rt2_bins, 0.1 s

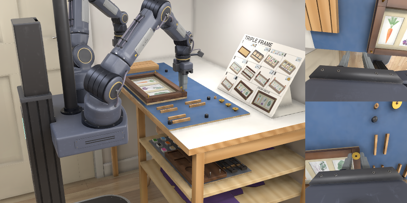R 502 43 71, 0 0 -100, 0 -100 0, 25. L 341 451 121, 0 0 -100, 0 -100 0, 39. Camera -257 -1450 653, 35 86 -37, 92 -38 -3

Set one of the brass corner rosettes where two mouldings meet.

0 128 128 126 128 128 128 255 128 128 128 128 128 128 165
